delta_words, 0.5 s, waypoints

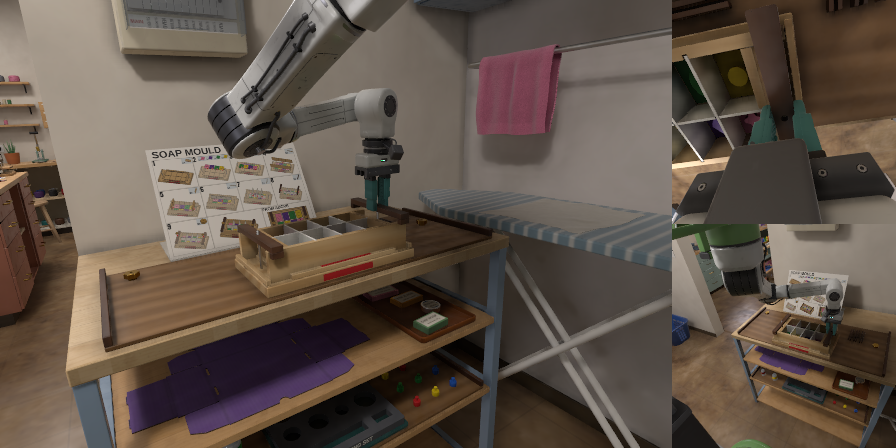R 89 203 909, -2 100 3, 85 0 53, 23. Base. Camera 1162, -1 26 97, 100 5 0

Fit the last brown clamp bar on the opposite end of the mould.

R left 1 down 10 away 1 tipnear 1 tipright 1 close 23 B500500500
